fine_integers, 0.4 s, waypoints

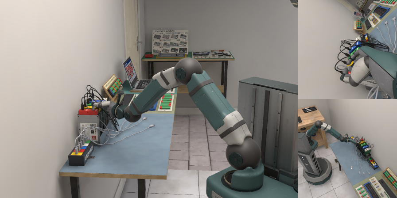R 232 -723 204, 72 -68 12, -64 -72 -26, 7, tips 18 31 107, 18 63 107, 6 43 73. Base. Camera 966 657 681, -59 -76 -29, -79 62 -2
23225,-72297,20358,16358,-9155,20509,712,1766,3100,10685,1788,6310,10746,592,4314,7306,0,0,0

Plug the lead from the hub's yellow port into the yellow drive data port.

22739,-71801,20453,16319,-9180,20485,779,1768,3078,10601,1732,6314,10744,589,4367,7411,10,0,0
